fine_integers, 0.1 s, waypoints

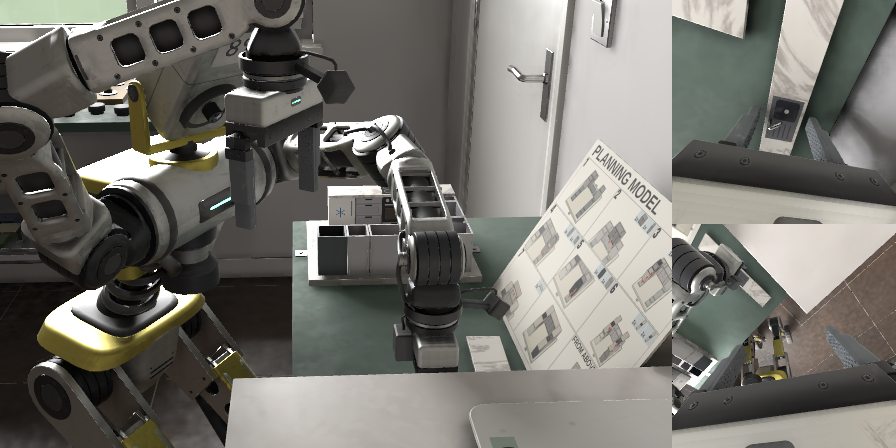R 368 -238 329, 0 0 -100, 0 -100 0, 110. L 494 -105 23, 0 0 -100, 53 -85 0, 64. Base. Camera 820 -915 648, -45 80 -40, 87 49 0
36786,-23799,32918,-31411,3,-7,11000,49415,-10452,2343,30183,8709,3,6402,0,0,0

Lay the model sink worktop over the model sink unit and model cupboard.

36767,-23840,32959,-31413,2,-4,11000,49407,-10439,2269,30188,8634,-54,6402,1,7,-1
